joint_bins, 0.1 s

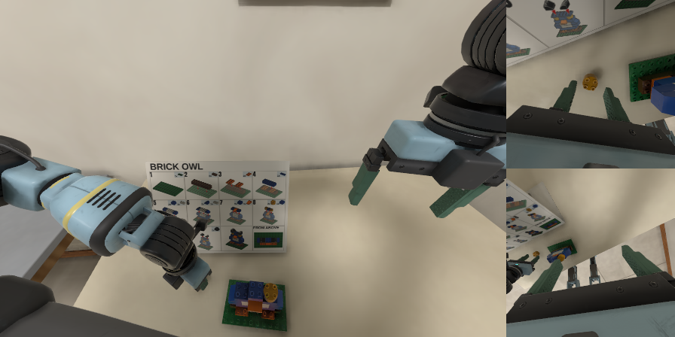R joints 122 39 -63 116 -71 115 -97, 397 -171 359, 0 0 -100, 0 -100 0, 110. L joints 121 47 -125 139 67 -67 75, 313 197 53, 1 0 -100, -35 -94 0, 50. Torso joints 413. Base. Camera 193 16 568, 74 15 -65, 19 -98 0

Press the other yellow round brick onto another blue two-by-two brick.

128 128 128 128 128 128 128 255 124 127 126 125 124 130 126 116 128 128 128 128
